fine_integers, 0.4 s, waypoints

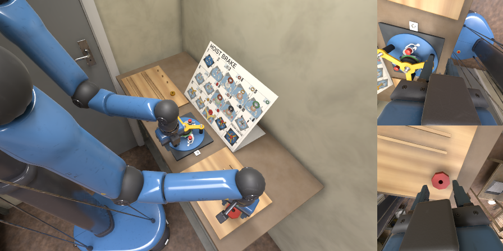R 433 -434 66, 0 0 -100, 39 -92 0, 60. L 364 -118 90, 3 8 -100, -100 -4 -4, 34. Base. Camera 210 -523 790, 30 52 -80, 86 -51 -1
43301,-43448,6611,-30772,-6165,-4,6046,36388,-11815,8963,-22133,21140,475,3439,0,0,0

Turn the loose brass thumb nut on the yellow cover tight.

43451,-43521,6611,-30768,-6164,12,6046,35438,-9503,8463,-22349,21326,-671,3384,-16,16,0
